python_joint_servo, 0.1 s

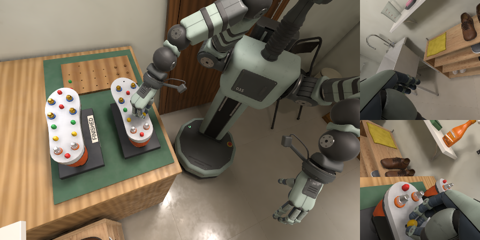R joints 165 -17 -40 126 -29 -11 6, 446 -334 198, 0 0 -100, 94 -33 0, 7, tips 12 28 105, 20 48 105, 5 48 105, -8 35 50. L joints 150 21 49 97 55 -18 -17, 545 137 249, 0 0 -100, -100 0 0, 81, tips 13 10 103, 18 -89 104, 3 -89 105, -11 -90 102. Torso joints 680. Base. Camera 750 -158 737, -53 -8 -84, -38 91 15
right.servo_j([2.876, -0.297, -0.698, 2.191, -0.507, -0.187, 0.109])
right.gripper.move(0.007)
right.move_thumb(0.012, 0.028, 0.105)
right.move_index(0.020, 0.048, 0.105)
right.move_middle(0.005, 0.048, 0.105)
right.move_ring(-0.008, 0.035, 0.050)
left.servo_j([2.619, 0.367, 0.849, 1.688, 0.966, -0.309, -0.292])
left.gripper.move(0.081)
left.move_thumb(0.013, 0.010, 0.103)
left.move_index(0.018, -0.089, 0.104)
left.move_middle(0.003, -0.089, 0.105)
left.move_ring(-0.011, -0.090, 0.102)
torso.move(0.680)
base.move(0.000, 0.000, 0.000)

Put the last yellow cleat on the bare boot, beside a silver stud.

right.servo_j([2.868, -0.294, -0.696, 2.195, -0.504, -0.175, 0.108])
right.gripper.move(0.000)
right.move_thumb(0.012, 0.035, 0.103)
right.move_index(0.020, 0.045, 0.104)
right.move_middle(0.005, 0.045, 0.104)
